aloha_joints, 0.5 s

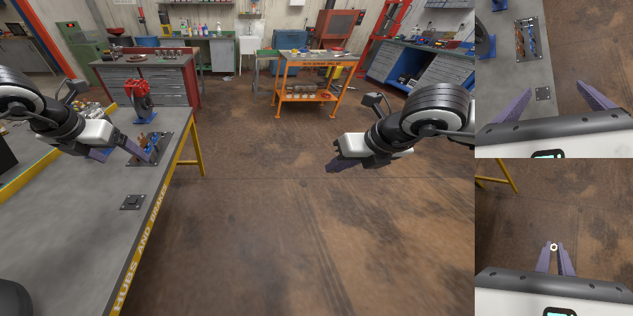R joints 108 68 -102 123 -103 76 56, 481 -289 1019, 42 0 -91, 0 -100 0, 16. L joints 109 72 -100 116 -99 76 45, 501 340 1040, 42 0 -91, 0 -100 0, 118. Torso joints 391. Base. Head 0 43. Camera 154 0 1365, 73 0 -68, 0 -100 0
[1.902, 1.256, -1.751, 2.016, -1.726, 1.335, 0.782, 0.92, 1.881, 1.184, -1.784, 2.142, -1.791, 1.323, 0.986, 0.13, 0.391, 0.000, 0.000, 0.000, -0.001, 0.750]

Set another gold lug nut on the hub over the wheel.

[1.901, 1.258, -1.751, 2.018, -1.728, 1.334, 0.782, 0.92, 1.882, 1.186, -1.784, 2.145, -1.793, 1.323, 0.987, 0.00, 0.391, -0.127, 0.000, 0.000, -0.001, 0.748]
